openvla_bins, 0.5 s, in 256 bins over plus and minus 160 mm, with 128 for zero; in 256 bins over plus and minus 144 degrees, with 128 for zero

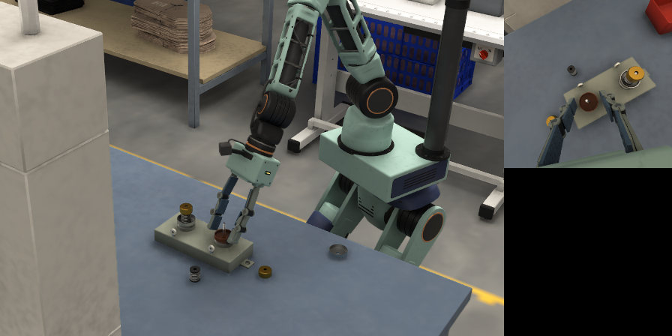R -58 130 1759, -39 91 15, -66 -40 64, 55. Base. Camera 1068, 3 -86 -50

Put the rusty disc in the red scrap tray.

128 127 127 128 128 128 67 128 128 128
